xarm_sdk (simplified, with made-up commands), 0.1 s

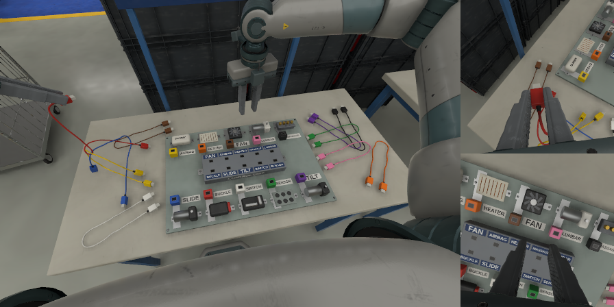R 567 -158 200, 0 0 -100, 17 -99 0, 33. L 592 359 310, 42 -49 -77, -76 -65 0, 19. Base. Head -11 57. Camera 124 -11 644, 53 -10 -84, -19 -98 0
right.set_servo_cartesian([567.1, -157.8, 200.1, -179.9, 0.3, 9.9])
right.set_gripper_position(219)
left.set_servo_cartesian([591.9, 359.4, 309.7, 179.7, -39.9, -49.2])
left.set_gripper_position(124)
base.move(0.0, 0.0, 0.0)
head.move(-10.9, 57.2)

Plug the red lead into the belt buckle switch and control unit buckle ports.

right.set_servo_cartesian([567.2, -158.1, 199.9, -179.9, 0.3, 9.9])
left.set_servo_cartesian([594.5, 360.8, 369.6, 179.6, -37.4, -46.1])
left.set_gripper_position(0)
base.move(0.0, 0.1, 0.0)
